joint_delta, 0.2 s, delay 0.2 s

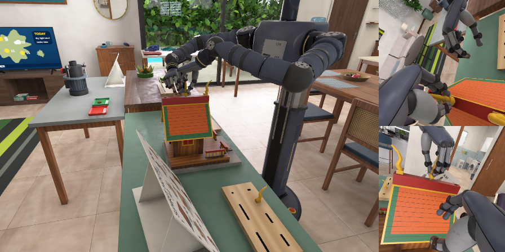R joints 65 72 -79 103 135 -36 -43, 506 -218 289, -3 50 -87, 67 65 35, 38, tips 15 20 124, 24 73 126, 6 73 125, -10 40 66, -22 39 60. L joints 78 19 -74 96 64 -62 7, 552 -75 346, 20 -1 -98, -40 91 -10, 6, tips 16 -34 124, 24 -56 125, 7 -54 126, -10 -43 56, -22 -42 51. Torso joints 765. Base. Camera 1028 725 632, -47 -76 -44, -85 52 1

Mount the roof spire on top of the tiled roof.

R500500500500500500501499t500499500i500499500r500500500l500500500 L493502497502494504501494t499488496i498505498m498510494r500500500l500500500 B500500500
